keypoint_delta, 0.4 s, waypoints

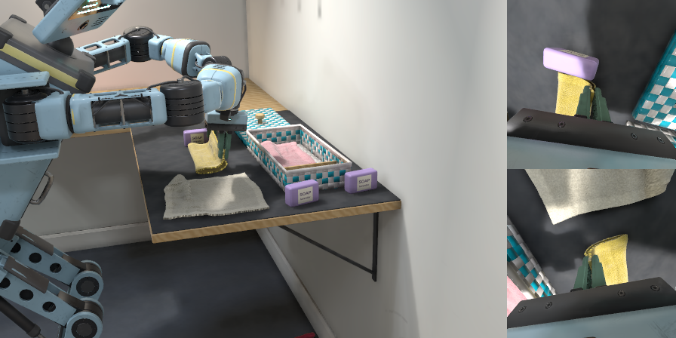R -108 544 1676, -13 99 -3, -97 -14 -21, 4. L -154 544 1887, -14 99 -3, 97 14 21, 7. Base. Camera 590, -1 33 94, 100 4 0

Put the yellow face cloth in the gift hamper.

R446346487529498507537505509 L448345487536499509526506507 B500500500
